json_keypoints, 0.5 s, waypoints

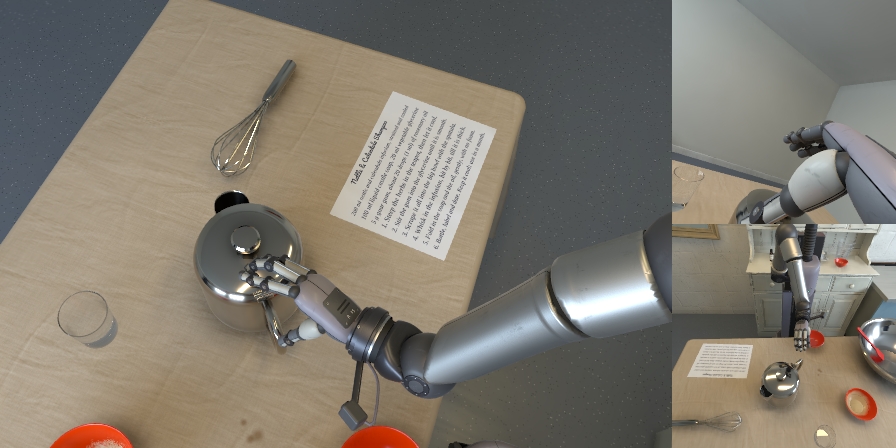R 590 -58 978, 77 12 -63, 62 -41 67, 81, tips 13 -10 103, 18 89 104, 3 90 105, -11 90 102. Camera 442 161 1692, 14 -44 -89, -93 -37 3
{"arm": {"points": [498.3, -72.6, 1053.8, 559.2, -36.9, 944.5, 621.3, -78.4, 1011.8], "thumb": [12.5, -10.3, 103.3], "index": [17.8, 89.0, 104.3], "middle": [3.3, 89.6, 105.3], "ring": [-10.5, 89.9, 102.2]}}

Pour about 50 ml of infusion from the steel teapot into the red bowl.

{"arm": {"points": [520.8, -55.4, 1020.1, 550.6, -38.7, 894.5, 631.9, -42.6, 953.6]}}
